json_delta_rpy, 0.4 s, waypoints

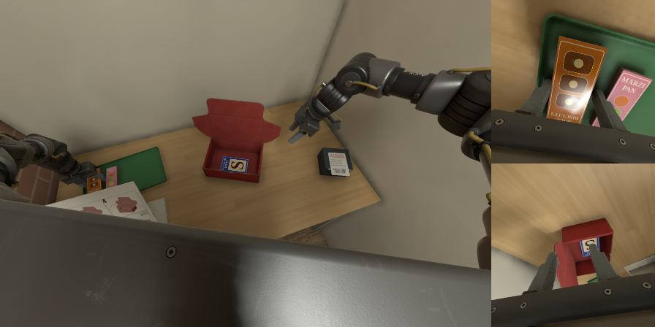R 581 -107 1009, 0 38 -93, -100 0 0, 50. L 360 729 798, 0 0 -100, 54 -84 0, 65. Base. Head 8 60. Camera 116 9 1565, 49 7 -87, 14 -99 0

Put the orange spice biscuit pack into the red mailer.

{"right": {"position": {"x": -0.1, "y": 0.0, "z": 0.1}}, "left": {"position": {"x": 0.2, "y": 0.0, "z": -0.3}, "grip": 0.55}}
